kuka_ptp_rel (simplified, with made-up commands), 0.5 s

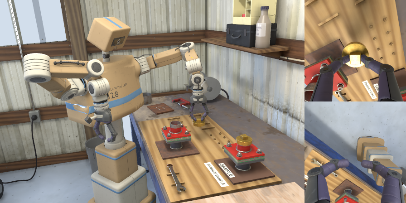R joints 136 47 -121 131 -74 26 -10, 301 -303 242, 0 0 -100, -100 0 0, 24, tips 0 -21 130, 0 20 130. L joints 111 34 -117 99 -72 13 -1, 412 286 153, 1 1 -100, 89 45 1, 19, tips 0 19 145, 0 -18 146. Torso joints 580. Base. Camera 1109 -952 740, -61 73 -32, 78 62 -7

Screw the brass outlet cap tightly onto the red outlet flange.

R: PTP_REL {A1 0.03, A2 -0.05, A3 0.01, A4 -0.13, A5 -0.03, A6 0.10, A7 -0.08}
R: GRIP(24.5)
L: PTP_REL {A1 10.63, A2 -12.99, A3 4.71, A4 9.22, A5 1.45, A6 10.07, A7 38.68}
L: GRIP(4.5)
